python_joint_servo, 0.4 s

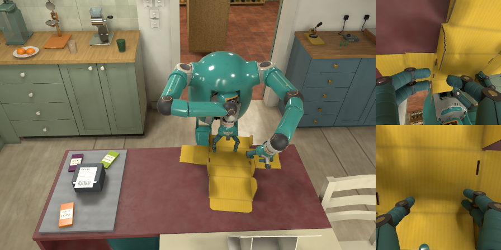R joints 106 44 -76 114 -96 89 6, 428 -30 28, 14 -3 -99, -5 -100 2, 89, tips 0 -53 146, 12 53 147, -12 52 149. L joints 113 38 -89 48 -51 101 -59, 545 96 75, -45 -19 -87, -1 -98 22, 26, tips 0 22 130, 12 -20 131, -12 -21 130. Torso joints 432. Base. Camera 1515 -277 1113, -76 4 -64, 5 100 0
right.servo_j([1.850, 0.760, -1.324, 1.981, -1.680, 1.551, 0.100])
right.gripper.move(0.089)
right.move_thumb(0.000, -0.053, 0.146)
right.move_index(0.012, 0.053, 0.147)
right.move_middle(-0.012, 0.052, 0.149)
left.servo_j([1.967, 0.656, -1.555, 0.838, -0.889, 1.769, -1.032])
left.gripper.move(0.026)
left.move_thumb(0.000, 0.022, 0.130)
left.move_index(0.012, -0.020, 0.131)
left.move_middle(-0.012, -0.021, 0.130)
torso.move(0.432)
base.move(0.000, 0.000, 0.000)

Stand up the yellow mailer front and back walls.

right.servo_j([1.889, 0.704, -1.395, 1.976, -1.849, 1.612, 0.332])
right.gripper.move(0.090)
right.move_thumb(0.000, -0.054, 0.146)
right.move_middle(-0.012, 0.052, 0.147)
left.servo_j([1.959, 0.640, -1.587, 0.847, -0.960, 1.575, -1.089])
left.gripper.move(0.025)
left.move_index(0.012, -0.021, 0.131)
torso.move(0.433)
